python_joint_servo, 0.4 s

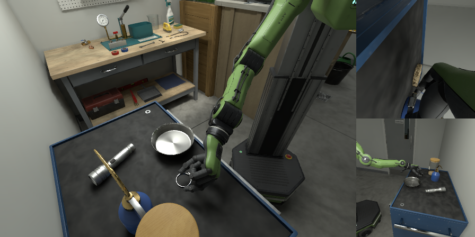R joints 24 29 60 -21 -43, 650 -521 41, 38 -80 -47, 91 42 0, 23, tips 15 19 124, 15 71 125, 6 43 68, -10 41 60. Torso joints 865. Camera 895 -473 491, -73 -17 -66, -18 98 -6
arm.servo_j([0.411, 0.510, 1.048, -0.373, -0.751])
arm.gripper.move(0.023)
arm.move_thumb(0.015, 0.019, 0.124)
arm.move_index(0.015, 0.071, 0.125)
arm.move_middle(0.006, 0.043, 0.068)
arm.move_ring(-0.010, 0.041, 0.060)
torso.move(0.865)

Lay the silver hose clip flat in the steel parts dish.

arm.servo_j([0.456, 0.499, 1.046, -0.489, -0.655])
arm.gripper.move(0.008)
arm.move_thumb(0.014, 0.025, 0.123)
arm.move_index(0.015, 0.064, 0.124)
